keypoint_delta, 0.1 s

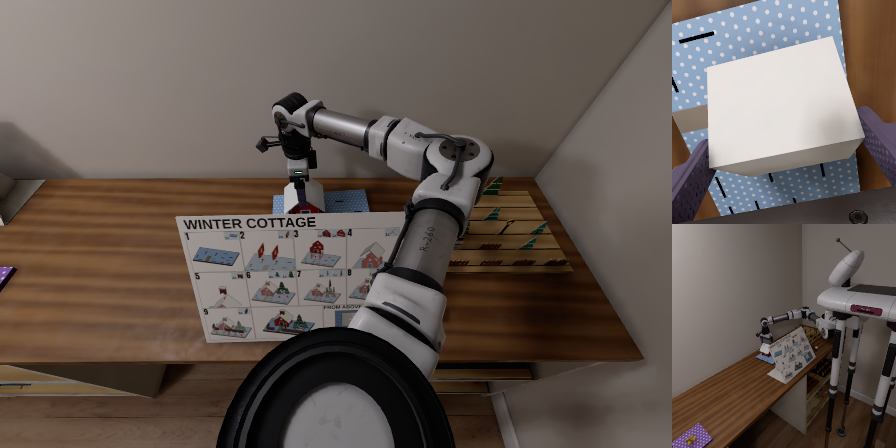R -93 557 550, 0 100 -1, -9 1 100, 102. Base. Head 0 53. Camera 665, 0 80 61, 100 0 0

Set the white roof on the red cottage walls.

R501501500499500492497500508 B500500500
